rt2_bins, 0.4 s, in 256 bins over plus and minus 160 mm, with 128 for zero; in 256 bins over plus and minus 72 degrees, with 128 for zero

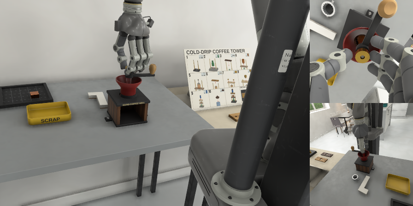R 486 299 204, 0 0 -100, -82 -58 1, 31, tips 0 -29 176, 30 25 178, 0 25 178, -30 25 178. Camera -400 409 491, 88 -21 -43, -19 -98 9

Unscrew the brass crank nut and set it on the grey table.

0 128 128 126 128 128 128 244 128 140 122 128 123 126 128 123 126 128 123 126
